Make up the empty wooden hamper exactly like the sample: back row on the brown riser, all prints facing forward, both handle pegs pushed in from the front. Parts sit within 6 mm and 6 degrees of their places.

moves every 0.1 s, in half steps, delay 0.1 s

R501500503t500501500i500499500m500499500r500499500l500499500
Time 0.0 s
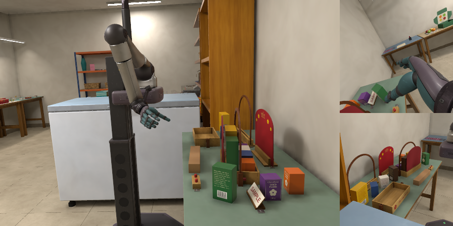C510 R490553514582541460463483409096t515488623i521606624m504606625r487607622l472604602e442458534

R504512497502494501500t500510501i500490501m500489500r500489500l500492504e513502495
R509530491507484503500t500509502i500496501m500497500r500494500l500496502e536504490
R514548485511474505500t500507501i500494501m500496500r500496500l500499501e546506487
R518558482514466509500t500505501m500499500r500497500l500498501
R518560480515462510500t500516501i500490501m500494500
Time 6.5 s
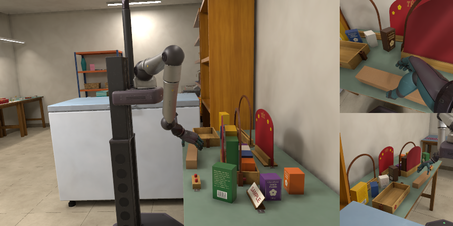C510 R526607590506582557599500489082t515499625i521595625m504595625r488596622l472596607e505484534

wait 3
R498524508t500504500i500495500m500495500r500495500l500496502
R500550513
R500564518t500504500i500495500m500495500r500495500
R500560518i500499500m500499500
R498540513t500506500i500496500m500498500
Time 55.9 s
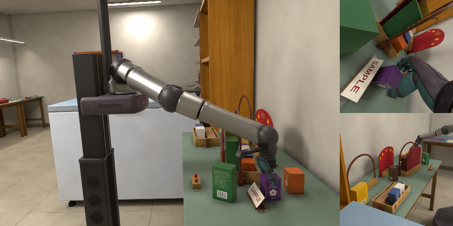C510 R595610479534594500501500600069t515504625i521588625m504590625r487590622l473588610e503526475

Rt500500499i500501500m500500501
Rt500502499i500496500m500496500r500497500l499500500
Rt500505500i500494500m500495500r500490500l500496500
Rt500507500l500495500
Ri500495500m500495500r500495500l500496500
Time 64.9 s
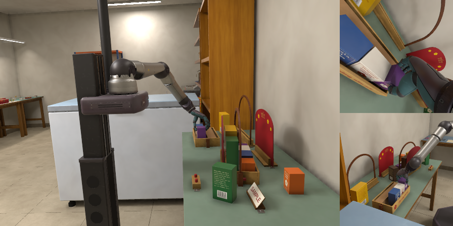C510 R548604660500594465600499498053t516513624i520581625m504581625r488581622l473577609e486503613

R497524496
R497508496
hold
Rt499510499i501494499r499499500
hold
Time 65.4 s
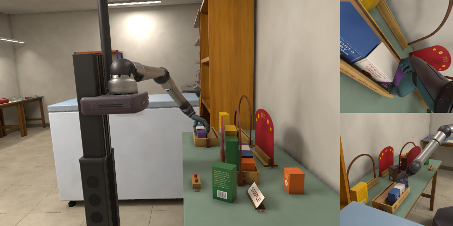C510 R548609660500594465600499498053t516513624i520581625m504581625r488581622l473577609e485506612

Rt499509499i501494500m500499500
R497498496t500504500i500498500r500499500
Rt500499500i499501500m500501500r501501500l500501500
Rt500497500i499503500m500503500r501503500l500503500
Rt500495500i499505500m500505500r500505500l500505500
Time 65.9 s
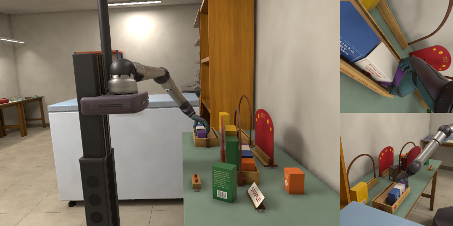C510 R548609659500594465600499498056t516511624i521582625m504582625r488582622l473578609e485506612

Rt500492500i500507500m500507500r500507500l500511500
Rt500494500i500505500m500504500l500509500
Rt500497500i501502500
Rl500502499
hold
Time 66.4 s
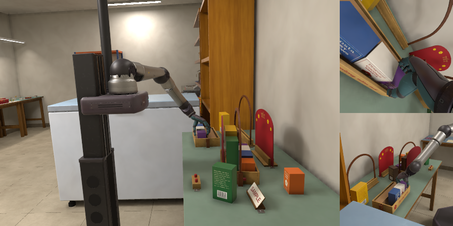C510 R548609659500594465600499498070t515504624i521589625m504589625r488589622l473589609e485506612

hold
R498462499l500499501
R502426496503500499500t500495500i500506500m500506500r500506500l500503499
R516396485511500492500t500494500m500507500l500504499e504380497
R530396466518500486500i500505500r500505500l499506498
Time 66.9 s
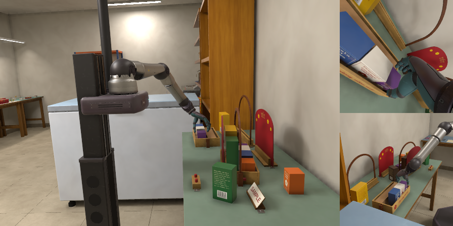C510 R549599659501595468600498498078t515500624i521593625m504593625r488594622l473593608e486494613

R550406446522500482500
R568422433526500479500
R578434425525502476500
R581436424524502474500
R579436423523500471500
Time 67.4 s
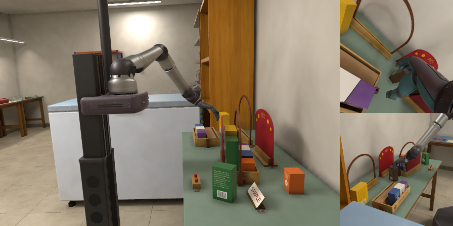C510 R565581646518597486598482496082t515498624i521595625m504595625r488596622l472596606e484471609

R579436423521500470500e468476507
R579438423521500470500
R578442426518502471500
R562454441513502477500
R541468456507502486500
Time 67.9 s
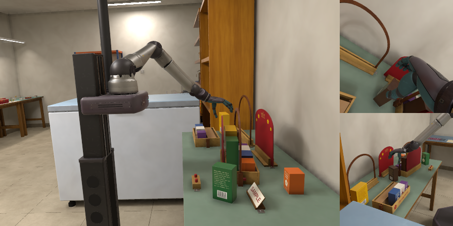C510 R584568630538592500592462491082t515498624i521595625m504596625r488596622l472596606e476471613

R529476467503500490500
R525482470502500492500
R525482472502500492500
R525482470
R524482469500500496500e503516504
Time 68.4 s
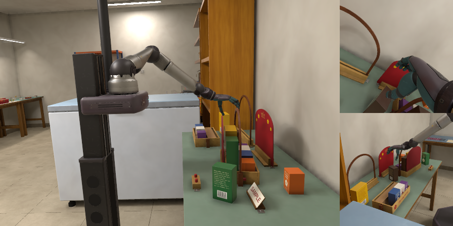C510 R591564624544590501590457491082t515498624i521595625m504595625r488596622l472596606e473476615

R523484467e504514502
R523486467e505518503
R524486465499502497500e512508497
R523484467e523490489
R524484465e536474480
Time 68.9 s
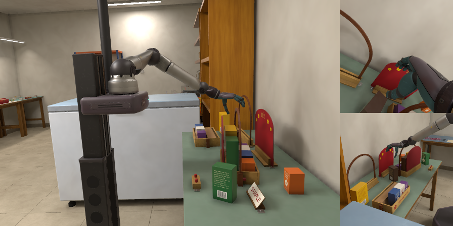C510 R597561617545589501589455490082t515498624i521595625m504595625r488596622l472596606e475478615

R522486464499500497500e544464472
R522488464e547462467
R520488463499500497500e549462463
R520488463e547464463
R520488463499500497500e546466460
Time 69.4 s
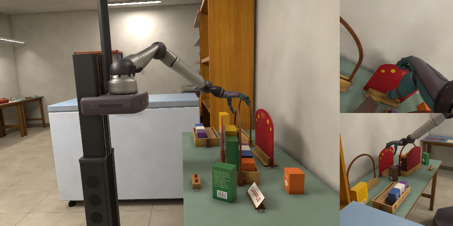C510 R602558609547588500588454490082t515498624i521595625m504595625r488596622l472596606e485469607

R524490460e550468455
R535488437499500497500e568460433
R548488410497500496500e586456408
R556488389497500496500e597458387
R554492384497500496500e593466376
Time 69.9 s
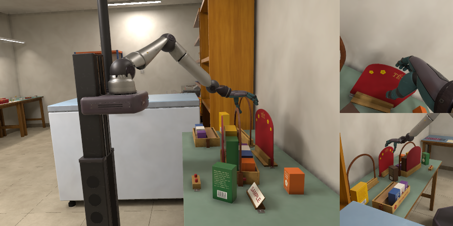C510 R612556593548587498587452491082t515498624i521595625m504595625r488596622l472596606e502460591

R551494385497500496500e585476370
R549496384495500496500e575486367
R550496382e568494364
R548498381496500498500e558502361
R548498381496500498500e550510360
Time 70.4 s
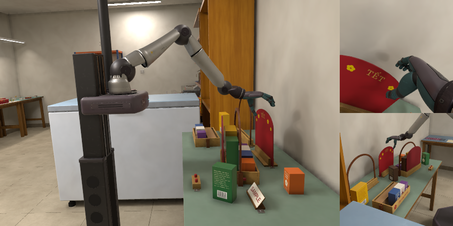C510 R624556567550586495586449493082t515498624i521595625m504595625r488596622l472596606e519456560

R546502380496500498500e541518360
R543508379496500498500e533528358
R537516378497500501500e525536361
R528526378498500508500e515540367
R520534379498500517500e507542379
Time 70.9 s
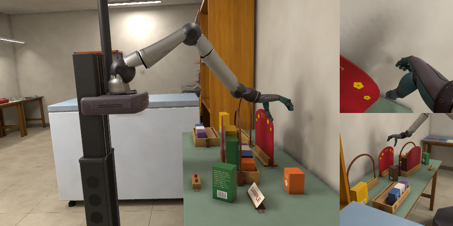C510 R634559540549587492587450494082t515498624i521595625m504595625r488596622l472596606e526462529

R510548383499500524500e503544397
R501556387500500529500e501546419
R490568395502500532500e502544445
R481574400504500533500e508544475
R474580406505500531500
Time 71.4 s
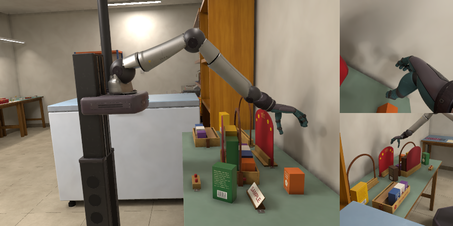C510 R633573514528596492596471494082t515498624i521595625m504596625r488596622l472596606e526472512

R472580411508500530500
R470582415508500530500
R471580417509500528500e521576517
R472572424506500525500
R474562434506500520500
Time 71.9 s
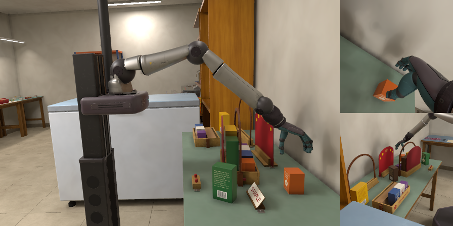C510 R627592495506600498600494493082t515498624i521595625m504596625r488596622l472596606e530486515

R481538460503500512500
R489516481502500505500
hold
hold
hold
hold
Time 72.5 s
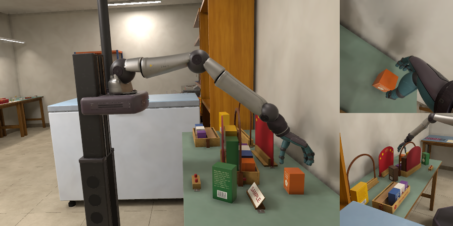C510 R624597490500600500600500493082t515498624i521595625m504596625r488596622l472596606e531492514

hold
R497526501500502500500t500505500i500495500m500495500r500496500l500496502
R497552501
R497568501500502500500t500505500i500495500m500495500r500496500
R499562502t500504500i500498500m500499500r500497500l500498501
R497540501t500508500i500496500m500498500
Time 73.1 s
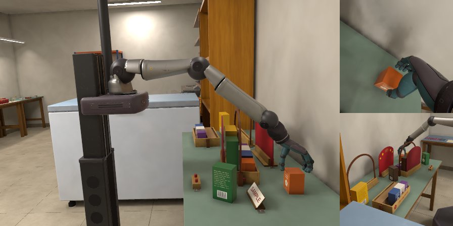C510 R624607490500600500600500492071t516504624i521589625m504590625r488591622l472592608e531502514

Rt499500500i500499500m500499500
R497502501i500501500
Rt500504500i500495500m500494500r500495500l500495501
Rt500504500i500495500m500490500r500490500
Rt500504500i500495500m500495500r500495500l500495500
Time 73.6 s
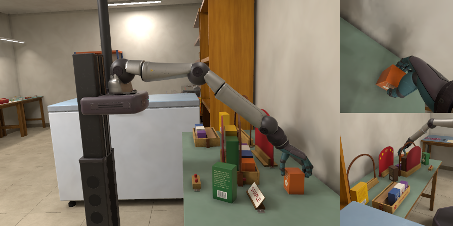C510 R624610490500600500600500492060t515509625i521584625m504584625r488585622l472587609e531504515

Rt500504500i500495500m500495500r500495500l500496500
Rt500504500m500501500l500496500
Rt500504500
Rt500503500i500499500m500499500r500495500l500495500
Rt500508500i500496500m500497500r500498500
Rt500513499i500493500m500495500
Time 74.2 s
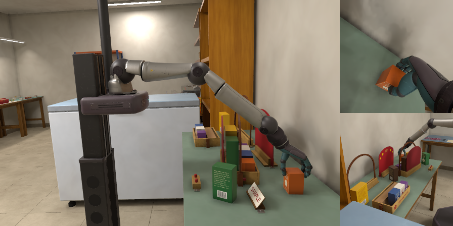C510 R624610490500600500600500492056t515511625i521581625m504582625r488580622l472580609e531504515

Rm500497499r500498499
Rt500514498i500492499m500495499l500498500
Rt500513498
Rt500512499i500493499
Rt500511499i500494499m500497499r500499500
Rt500509500i500495500m500497500
Rm500498500
Rt500508499i500496500
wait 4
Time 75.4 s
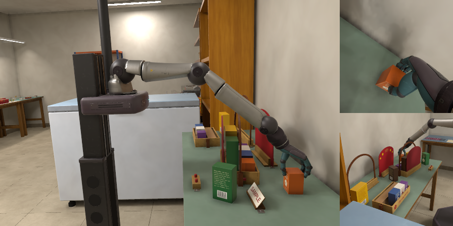C510 R624610490500600500600500492054t515512624i521580626m504580625r487580621l472577609e531504515

R495462502
R491426505
R478392514e496376498
R462384524t500508500e486360498
R451380532
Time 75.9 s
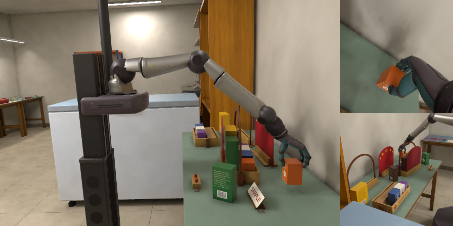C510 R621594493500600500600500492054t515512624i521580626m504580625r487580622l472577609e530485514

R447380537r500499500
R445382536
R445382536t500509499
R446384534499498502500i500495499e450390531
R446384534e445396536
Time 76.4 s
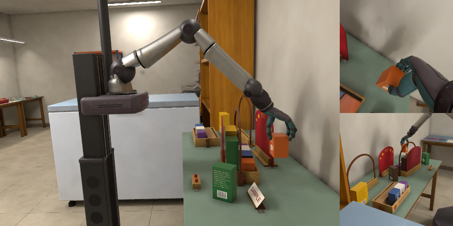C510 R610568501500600500600499492054t515512624i521580625m504580625r487580622l472577609e520455519

R444384533502498501500e441402540
R446382534e438408550
R444384538e433414557
R443386539e429422559
R438392546499498502500e424428561
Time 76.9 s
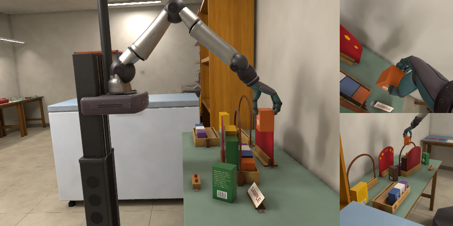C510 R597542509501600500600499493054t515512624i521580625m504580625r487580622l472577609e505433529

R435400553e421436568
R429412564e416442573
R425424573e414450576
R423440583e413460580
R419454590e412470582
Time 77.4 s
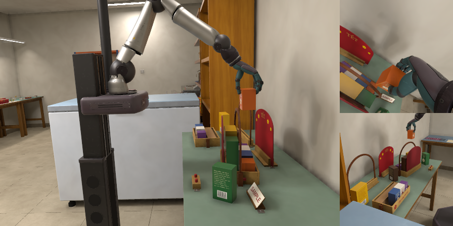C510 R582523524500600500600500494054t515512624i521580625m504580625r487580622l472577609e485420545

R418470596500498500500e415478581
R417482598e416484573
R418494601e420492566
R420506601e424498561
R424520603501498503500e434508568
